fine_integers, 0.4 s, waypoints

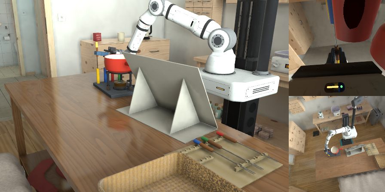R 490 -534 197, 98 8 18, -9 100 0, 12. Base. Camera 1126 914 449, -53 -79 -31, -83 55 1
48974,-53394,19671,-570,13878,739,1157,0,0,0

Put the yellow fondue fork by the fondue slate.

48951,-53445,18743,-568,13890,731,20,19,-2,-1
